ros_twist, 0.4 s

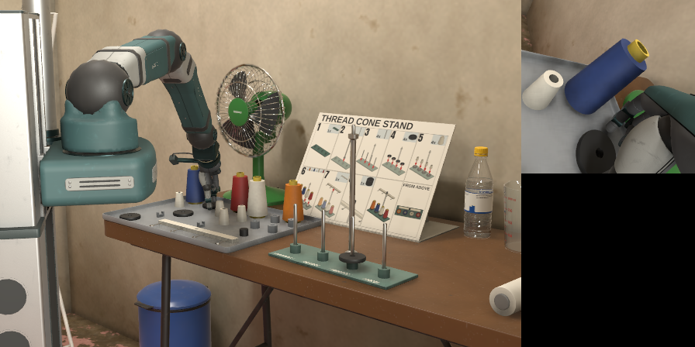R 328 682 760, 8 0 -100, 28 96 2, 42, tips 15 8 125, 15 86 126, 6 44 74. Base. Camera 114 -1384 1233, 17 97 -19, 99 -17 0

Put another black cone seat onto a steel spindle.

twist: {linear: {x: 0.003, y: -0.001, z: 0.001}, angular: {x: 0.15, y: 0.32, z: -0.49}}
gripper: {position: 0.042}
thumb: {thumb_x: 0.000, thumb_y: 0.000, thumb_z: 0.000}
index: {index_x: 0.000, index_y: 0.000, index_z: 0.000}
middle: {middle_x: 0.000, middle_y: 0.000, middle_z: 0.000}
cmd_vel: {linear: {x: 0.000, y: 0.000}, angular: {z: 0.000}}
